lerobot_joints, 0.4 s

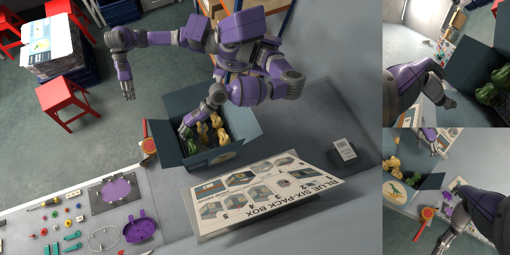R joints 101 74 -26 98 97 -93 -13, 468 -373 1202, 17 0 -99, 81 57 14, 96, tips 15 -36 106, 21 130 107, 4 130 109, -13 131 104. L joints 153 27 -102 95 87 -53 13, 585 -6 1195, 43 15 -89, -55 82 -13, 70, tips 15 -4 125, 21 -90 125, 4 -90 126, -13 -90 122. Torso joints 409. Base. Camera 845 163 2097, -29 -19 -94, -37 93 -8
{"right_j1.pos": 100.7, "right_j2.pos": 74.4, "right_j3.pos": -25.9, "right_j4.pos": 98.0, "right_j5.pos": 97.2, "right_j6.pos": -92.6, "right_j7.pos": -12.6, "right_grip.pos": 100, "right_thumb_x.pos": 14.7, "right_thumb_y.pos": -36.3, "right_thumb_z.pos": 106.2, "right_index_x.pos": 20.9, "right_index_y.pos": 129.6, "right_index_z.pos": 107.0, "right_middle_x.pos": 3.6, "right_middle_y.pos": 130.0, "right_middle_z.pos": 108.6, "right_ring_x.pos": -12.8, "right_ring_y.pos": 131.1, "right_ring_z.pos": 104.4, "left_j1.pos": 153.3, "left_j2.pos": 27.2, "left_j3.pos": -102.1, "left_j4.pos": 95.1, "left_j5.pos": 86.5, "left_j6.pos": -53.1, "left_j7.pos": 13.1, "left_grip.pos": 73, "left_thumb_x.pos": 14.6, "left_thumb_y.pos": -4.4, "left_thumb_z.pos": 124.6, "left_index_x.pos": 21.1, "left_index_y.pos": -89.6, "left_index_z.pos": 125.2, "left_middle_x.pos": 4.1, "left_middle_y.pos": -89.6, "left_middle_z.pos": 125.6, "left_ring_x.pos": -13.0, "left_ring_y.pos": -89.8, "left_ring_z.pos": 122.1, "t1.pos": 409.0, "forward.pos": 0.0, "left.pos": 0.0, "turn_left.pos": 0.0}

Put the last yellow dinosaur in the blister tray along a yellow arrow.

{"right_j1.pos": 100.4, "right_j2.pos": 74.6, "right_j3.pos": -25.9, "right_j4.pos": 98.1, "right_j5.pos": 97.3, "right_j6.pos": -92.4, "right_j7.pos": -12.6, "right_grip.pos": 100, "right_thumb_x.pos": 14.6, "right_thumb_y.pos": -35.9, "right_thumb_z.pos": 106.7, "right_index_x.pos": 20.9, "right_index_y.pos": 130.1, "right_index_z.pos": 106.9, "right_middle_x.pos": 3.4, "right_middle_y.pos": 129.5, "right_middle_z.pos": 108.4, "right_ring_x.pos": -13.0, "right_ring_y.pos": 130.7, "right_ring_z.pos": 103.8, "left_j1.pos": 152.1, "left_j2.pos": 41.2, "left_j3.pos": -96.4, "left_j4.pos": 101.7, "left_j5.pos": 90.3, "left_j6.pos": -58.4, "left_j7.pos": 1.8, "left_grip.pos": 81, "left_thumb_x.pos": 14.7, "left_thumb_y.pos": -0.3, "left_thumb_z.pos": 124.5, "left_index_x.pos": 21.1, "left_index_y.pos": -93.7, "left_index_z.pos": 125.1, "left_middle_x.pos": 4.1, "left_middle_y.pos": -93.3, "left_middle_z.pos": 125.5, "left_ring_x.pos": -13.0, "left_ring_y.pos": -94.0, "left_ring_z.pos": 122.0, "t1.pos": 409.8, "forward.pos": -0.1, "left.pos": 0.1, "turn_left.pos": 0.0}
